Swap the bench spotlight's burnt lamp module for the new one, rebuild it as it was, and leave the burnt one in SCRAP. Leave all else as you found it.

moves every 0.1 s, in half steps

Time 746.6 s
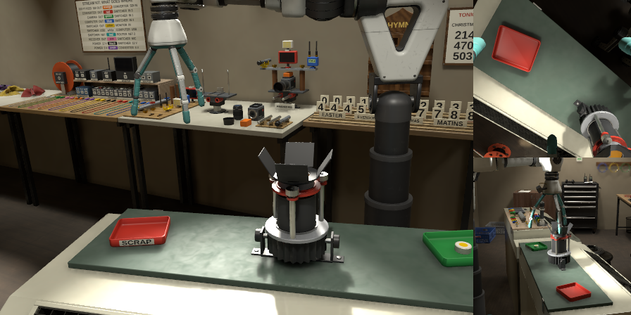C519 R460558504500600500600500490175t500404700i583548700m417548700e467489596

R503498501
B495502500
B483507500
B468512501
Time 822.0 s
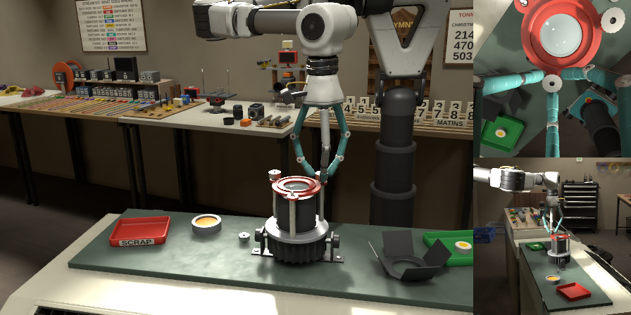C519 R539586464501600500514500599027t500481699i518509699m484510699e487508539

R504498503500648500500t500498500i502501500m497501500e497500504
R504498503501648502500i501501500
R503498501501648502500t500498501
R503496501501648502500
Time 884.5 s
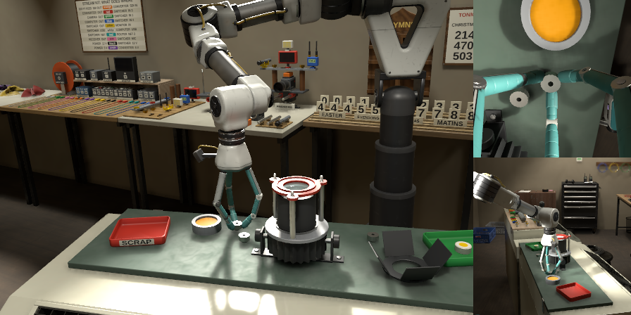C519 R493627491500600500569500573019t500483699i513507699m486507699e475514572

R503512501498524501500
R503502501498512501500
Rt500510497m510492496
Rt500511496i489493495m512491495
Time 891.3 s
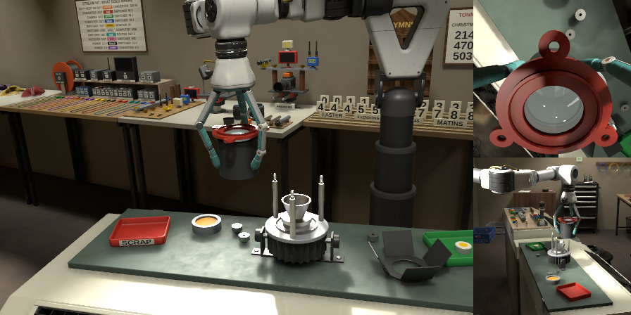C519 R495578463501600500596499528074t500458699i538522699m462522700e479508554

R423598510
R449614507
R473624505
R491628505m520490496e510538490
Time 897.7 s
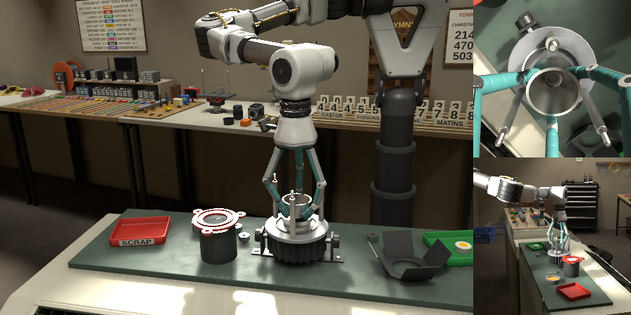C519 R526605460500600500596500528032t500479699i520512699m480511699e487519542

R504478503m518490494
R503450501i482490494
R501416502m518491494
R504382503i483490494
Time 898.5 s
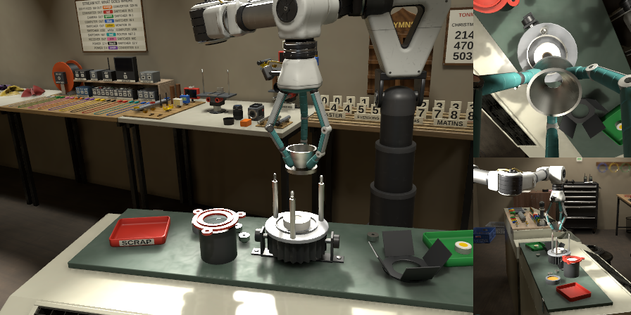C519 R529576462500600499597500524031t500480699i520512699m481511699e485511543

R585466556500532500500
R594498563502540499500
R595522562502542499500
R586546558502542499500
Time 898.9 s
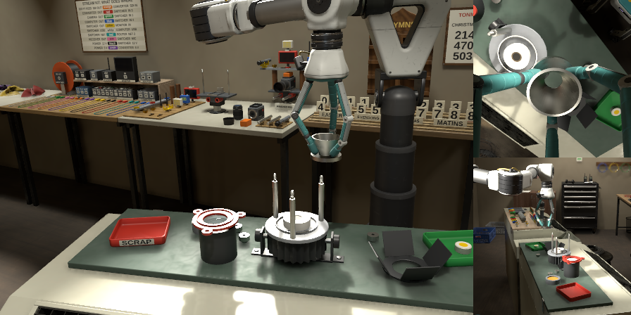C519 R544576472500600499600500503031t500480699i520512699m481511699e485510542

R574568548502542499500m519492494
R554588536500540500500
R533602523502536499500
R516614512500528500500e505544509
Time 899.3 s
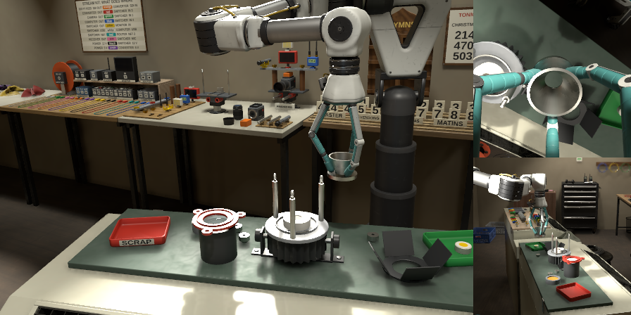C519 R552591477500600500598500481031t500480699i521512699m481511699e487517541

R506628506
R504638503
R502642504
R501628502t500511497i481491494m518492494
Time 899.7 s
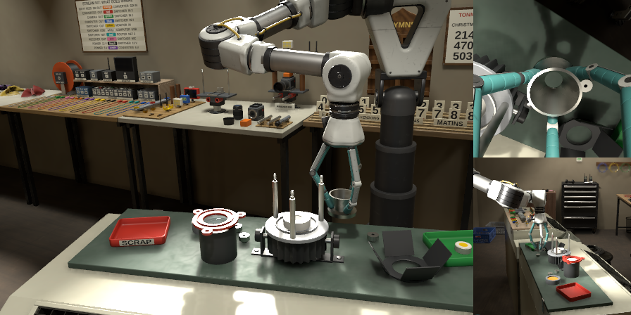C519 R552611477500600501597500476031t500480699i521512699m481511699e489526542

R502606504
R504574503
R504546503
R503522501
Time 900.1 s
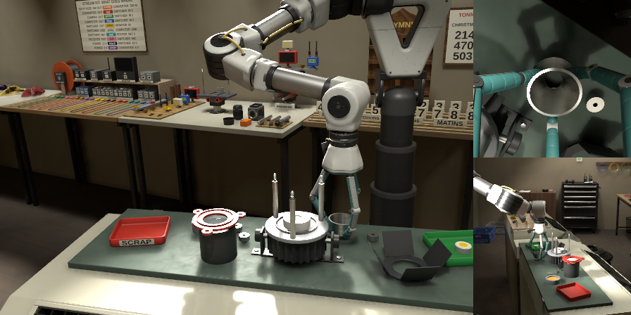C519 R552626478500600500597500476031t500480699i520512699m481511699e491532542

hold
hold
R501500502
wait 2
Rt500506498i490496497m509497497
Rt500499500i500500501m500500501
Ri501500500m499500500
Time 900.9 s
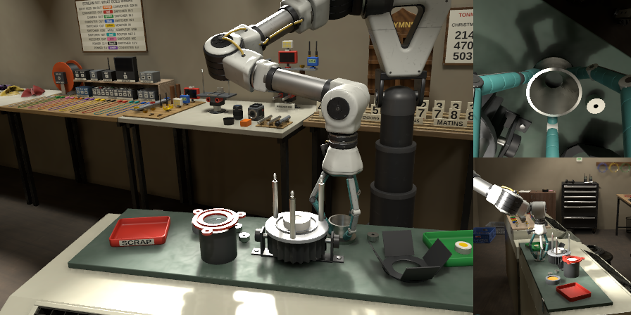C519 R553627477500600500597500476033t500478699i521512699m480512699e491533542

Rt500498500i501501500m499501500
Rt500498500i502501500m498501500
Rt500498500i502502500m497502500
Rt500490500i508505500m491505500
R501498502t500485500i515509500m485509500
R502480504t500478500i521512500m479512500
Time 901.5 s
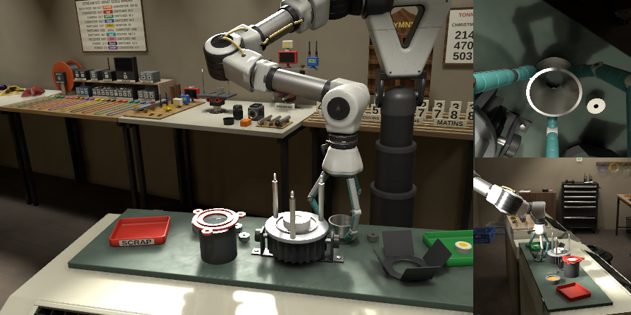C519 R552627477500600500597500476052t500468699i528517699m472516699e491533542

R502456504i522512500m484509500
R503414501t500493500i506503500m494503500e483460502
R503384501i497498500m501499500e479446500
R503362501
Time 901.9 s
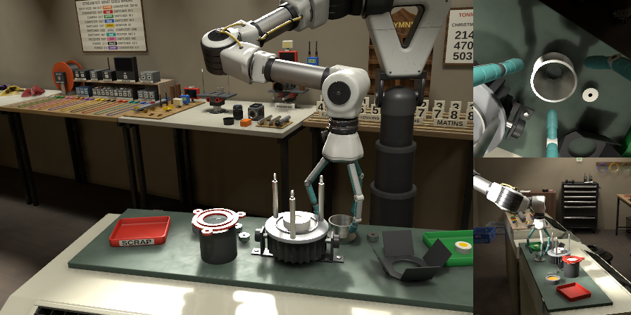C519 R552616477500600500597500476084t500454699i543525699m458524699e490528542

R502354504
R502350504
R501350502500498500500
R496352497500488500500
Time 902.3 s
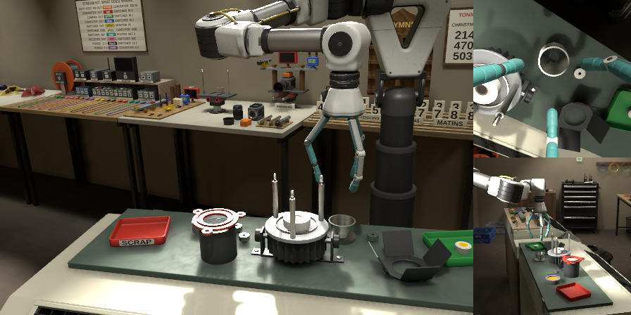C519 R552592477500600499597500476080t500454699i541523699m460523699e487518542

R486360492502476499500
R458384473503462501500
R427414454503454501500
R401456436501448502500e489472513
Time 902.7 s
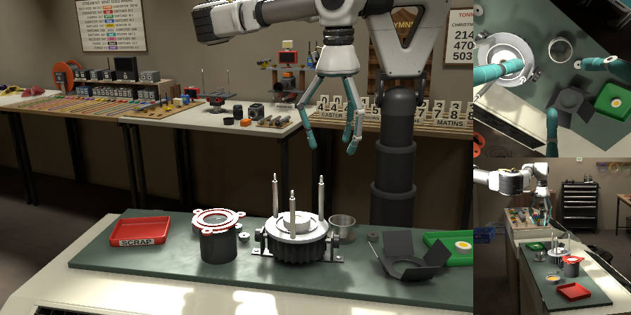C519 R547573474500600500600500493080t500454699i541523699m460523699e486510541

R391494430500446500500e492486511
R397538433500450500500e496506509
R415574444498458501500e500520504
R444608465498472501500
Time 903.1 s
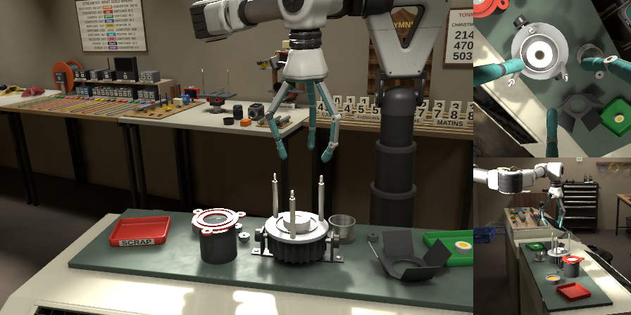C519 R530576463501600501598499522080t500454699i541523699m460523699e485510542

R472626481
R491638496
R501634502
R502612504
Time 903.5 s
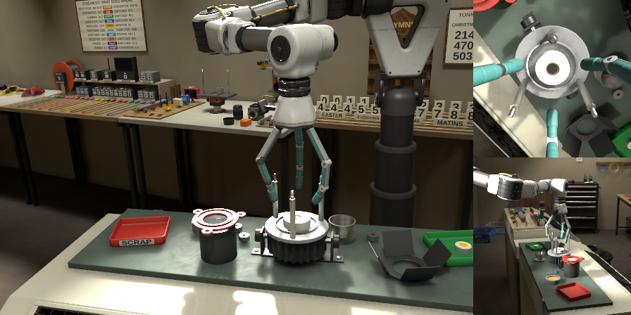C519 R526598460501600501596499528080t500454699i540523699m460523699e486517543

R502582504
R502548504
hold
hold
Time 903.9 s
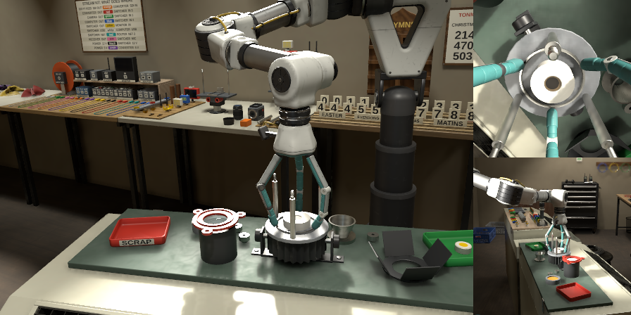C519 R525609460500600500596500528080t500454699i541523699m460523699e487522543

hold
hold
R503496501t500505500i495497500m505497500
Rt500511500i490495500m510494500
Rt500512500i490494500m510494500
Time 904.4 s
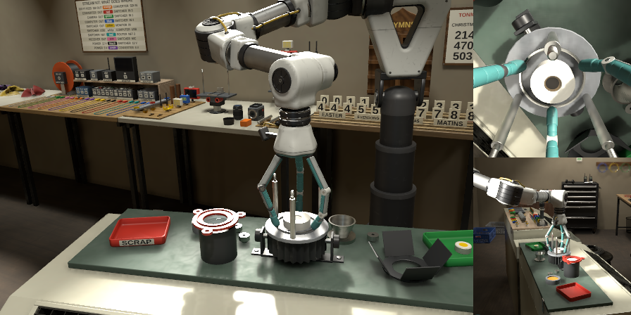C519 R526609460500600500596500528072t500459699i538521699m463521699e487522543

Rt500506500i500501500m500500501
Rt500505499i493496499m507496499
Rt500510498i486492497m514492497
R505496502t500514497i480488496m519489496
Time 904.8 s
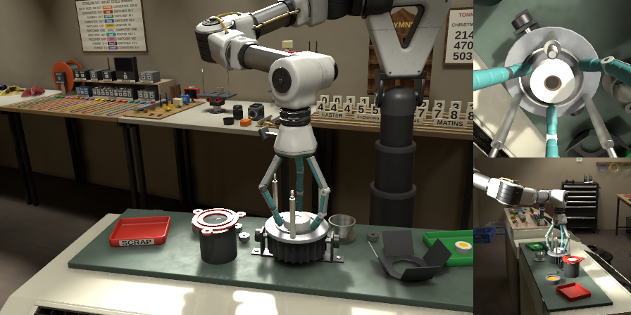C519 R526609460500600500596500528068t500464699i538521699m463520700e487522543

Rm519490496
R501486502
R501474502
R501472502
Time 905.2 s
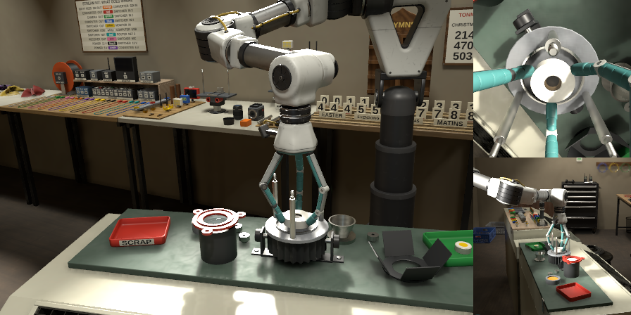C519 R526607460500600500596500528051t500468698i529516698m472515698e487521543

Rt500512498i484492497m516492497
hold
hold
R503486501i484491496
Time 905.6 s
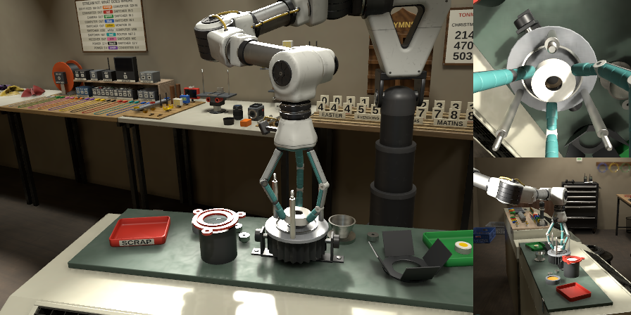C519 R526606460500600500596500528050t500470698i528516699m472515699e487521543

R504470503i484490496m516491496
R504438503
R502408504
R501382502
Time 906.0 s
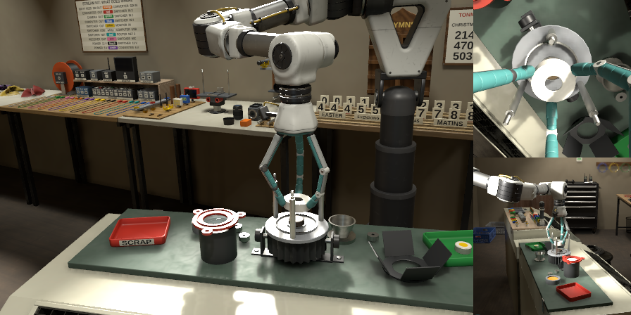C519 R526596460500600499596500528050t500470698i529516699m472515699e486518543

R501368506
R501370522501494502500
R500380546501488502500
R496416580501480502500
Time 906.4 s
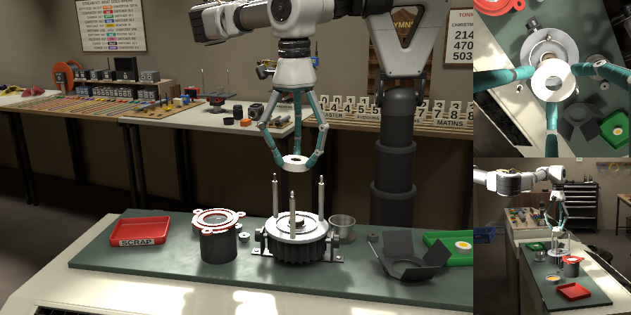C519 R525575464500600499595501531050t500470698i529516699m472515699e484511545

R492456610502476499500e459468587
R490504624502474499500
R490540619502474499500
R495580591502476499500
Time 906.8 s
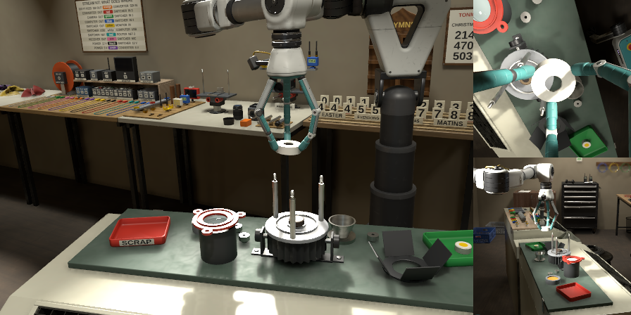C519 R524575480500600499590500543050t500470698i529516699m472515699e477507560

R499606560502478499500
R503626530
R504632511m516492496
R503634505
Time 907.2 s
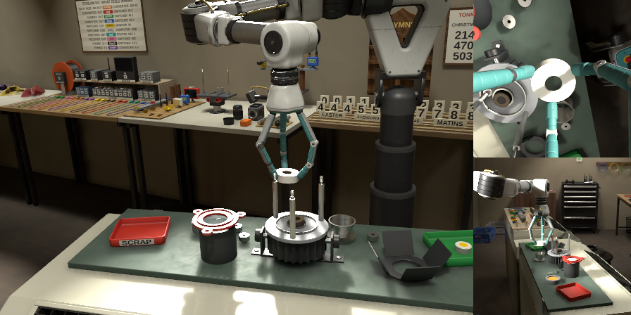C519 R523597488500600501586499551050t500470698i529516699m472515699e476511566

R502634504
R502634504e510542490
R502628504e511538487
R503606501
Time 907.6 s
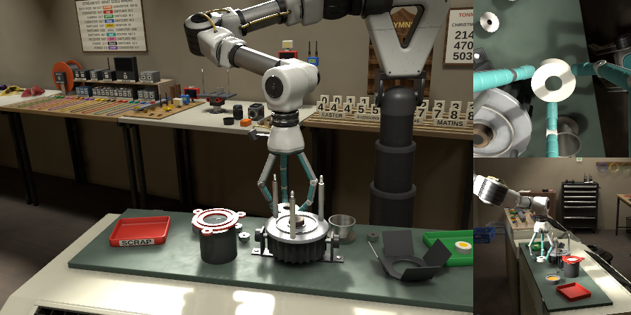C519 R523616488500600501586499552050t500470698i529516699m472515699e478519563

R503580501
R504550503
R502528504
R501512502
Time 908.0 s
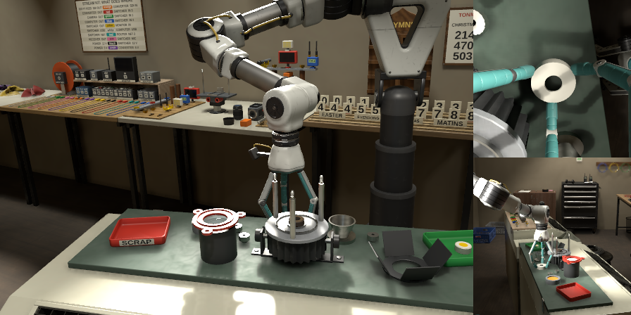C519 R523627488500600500586500552050t500470698i529516698m473515698e479522562

hold
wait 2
Rt500505499i491496498m508496498
Rt500499500i500500501m500500501
Ri501500500m499500500
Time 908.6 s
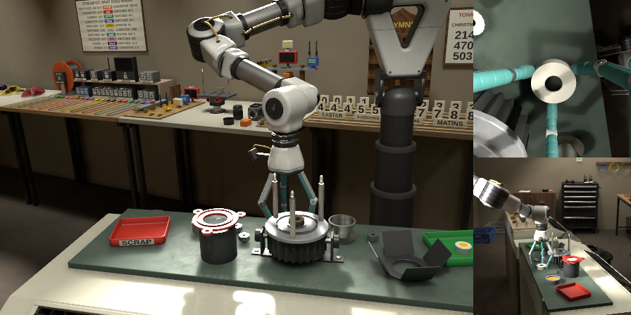C519 R523628488501600500586499552053t500469698i530516699m471516699e479523562

Rt500498500i501501500m499501500
R504498503t500498500i501501499m499501499
R504496503t500497500i502501500m498502500
R504488503t500494501i504503501m495503501
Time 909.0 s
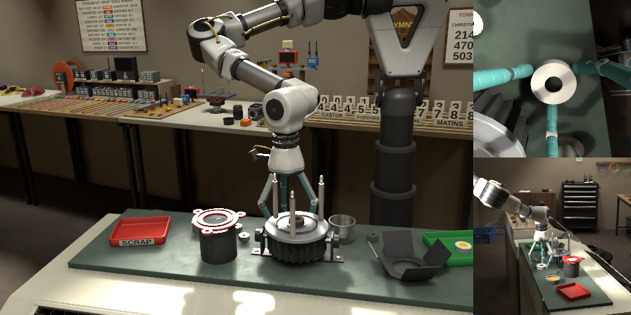C519 R523628488500600500586500552058t500466698i532517699m470517698e479523562

R503480501t500494501i503503501
R503470501m497502501
R501464502
R501472502m499501500
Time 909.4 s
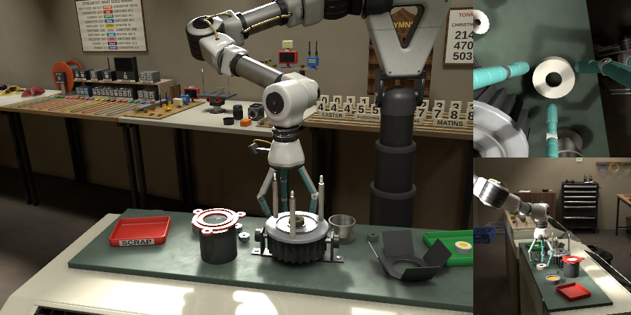C519 R523625488500600500586500552066t500461699i535519699m466519700e479522562

hold
Rt500499501
R503496501
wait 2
R504480503t500506500i496498500m504498500
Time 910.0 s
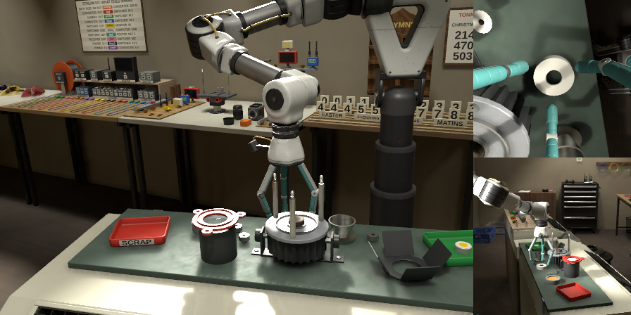C519 R523623488500600500586500552067t500460700i535520699m465520699e479521563

R502458504
R501422502t500506499i496498500m504498500
R503392501t500501500i499500500m501500500
R503370501t500505499i494497499m506497499
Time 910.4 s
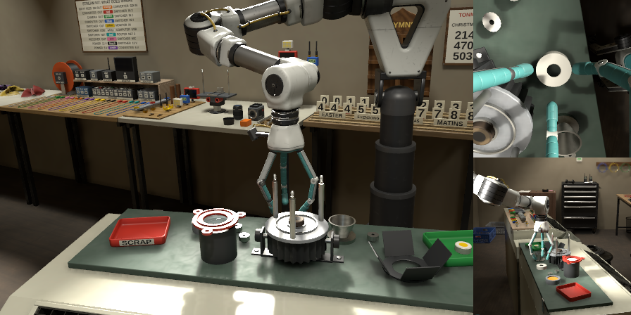C519 R523613488500600500586500551057t500466699i531518699m469518700e477517564

R504362503t500501500i498499500m502499500
R504360503t500504499i496497499m504497499
R503360501t500499501i501500501m500500501
R503362494t500499500
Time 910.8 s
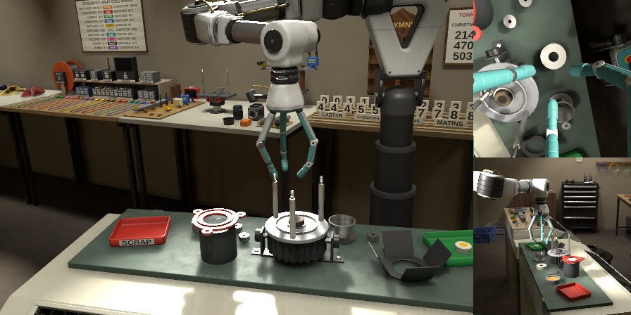C519 R523591488500600500586500551049t500469699i527515699m473516699e476511566

R503368480e500466484
R508392448500508500500t500499500e512474450
R509424413500516500500
R514468388501526502500
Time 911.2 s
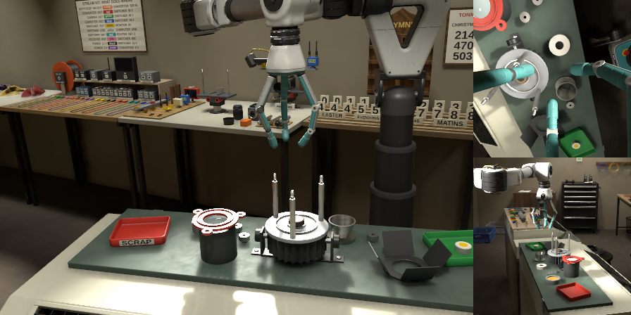C519 R524572481500600499587500549052t500467699i529516700m472516700e477506560

R513504379501534502500
R513550395500534500500
R510584422498530501500
R505614456498520501500
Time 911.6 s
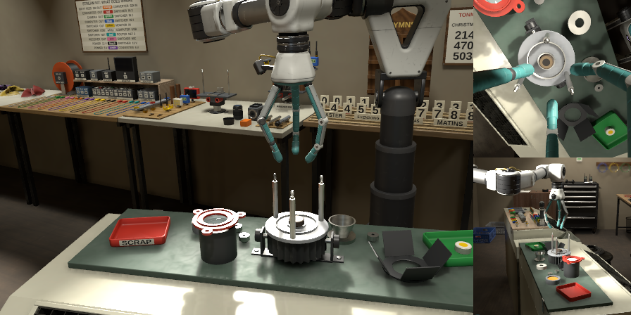C519 R525577463500600501595499532052t500467700i528516700m472516700e484511544

R504626482
R503630496
R504626503
R502604504e506532503
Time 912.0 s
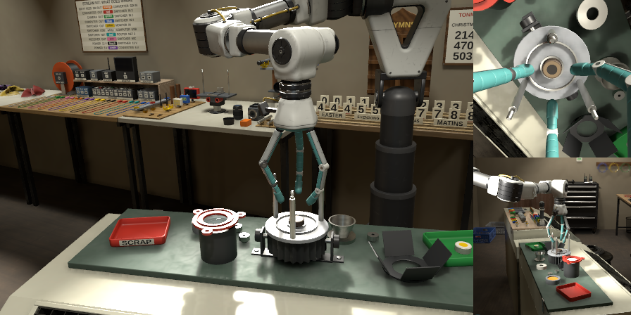C519 R526599460500600501596500527052t500467700i528516700m472516700e487519543

R502576504
R501542502
hold
R503504501
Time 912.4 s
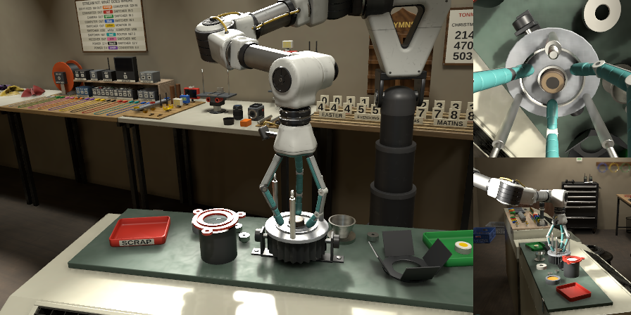C519 R525609460500600500596500528052t500467700i528516700m472516700e487522543

hold
hold
hold
R504496503t500506500i494497500m506497500
R505496504t500511500i490494500m510494500
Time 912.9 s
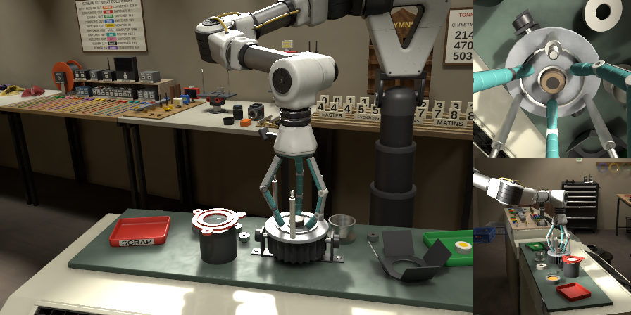C519 R525609460500600500596500528050t500469700i527515700m473516700e487522543

Rt500512500i489494500m511493500
Rt500503499i498499499m502499499
Rt500505499i493496498m507496498
R501496502t500510497i487493495m513492495
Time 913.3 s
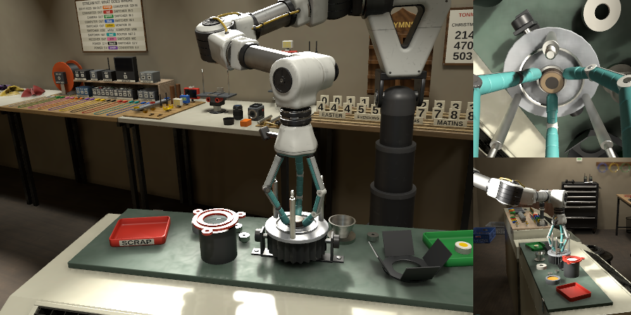C519 R526609460500600500596500528030t500478699i519511699m482511699e487522543

R501486502t500514496i482490494m519489494
R501468502t500513496i483490494
R504434503
R503402501m516490494
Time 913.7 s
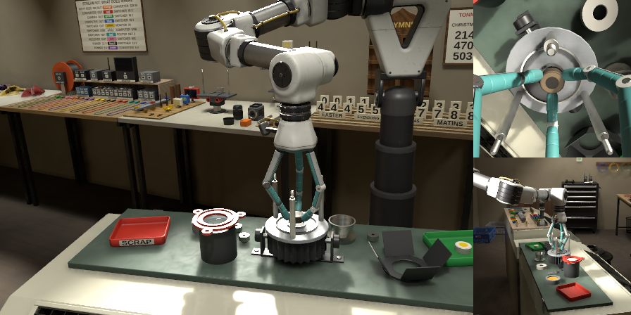C519 R526606460500600500596500528026t500480699i517510699m484510699e487521543

R501374502
R497364504
R477372513
R450394521
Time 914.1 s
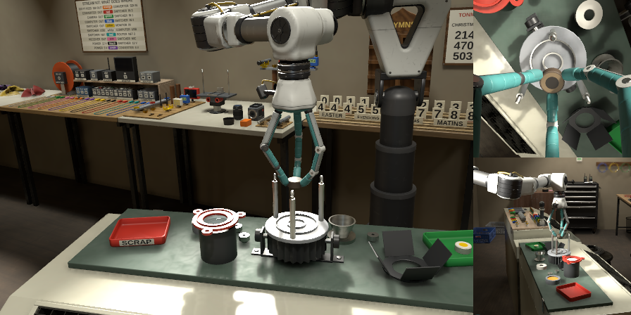C519 R525585460500600499596500528026t500480699i517510699m484510699e485514544

R417438532
R392484541
R379520546
R375540546e471492575
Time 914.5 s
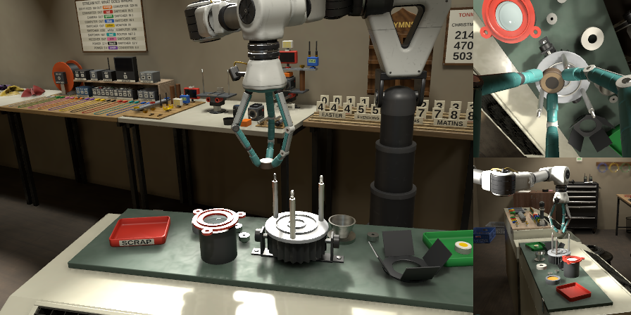C519 R509579466500600500596500528026t500480699i517510699m484510699e480510554

R376548545e476490568
R378552544
R378552544
R379552546
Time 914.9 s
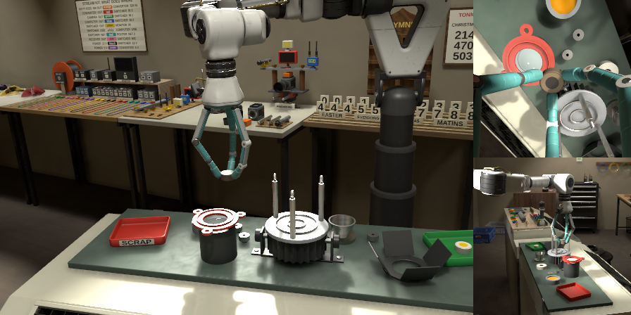C519 R488587473500600500596500528026t500480699i517510699m484510699e476509564

R379552546
R379552546
R378552544
R376552545
